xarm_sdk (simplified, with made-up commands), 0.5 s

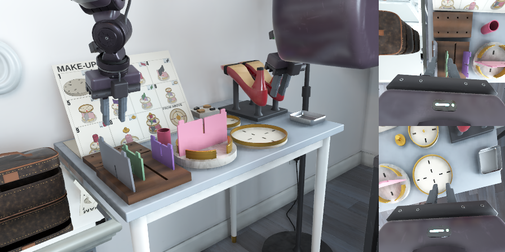R 386 -155 153, 34 -3 -94, -9 -100 0, 20. L 420 340 166, 32 0 -95, 2 -100 0, 28. Base. Camera -330 567 389, 82 -47 -32, -51 -86 -6
right.set_servo_cartesian([385.8, -155.5, 152.6, 179.9, -19.8, -4.9])
right.set_gripper_position(153)
left.set_servo_cartesian([420.5, 340.5, 166.4, 179.8, -18.8, 1.5])
left.set_gripper_position(214)
base.move(0.0, 0.0, 0.0)

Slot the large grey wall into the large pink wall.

right.set_servo_cartesian([386.2, -155.5, 152.4, 180.0, -19.8, -4.9])
left.set_servo_cartesian([420.6, 358.3, 151.2, 180.0, -18.9, 5.1])
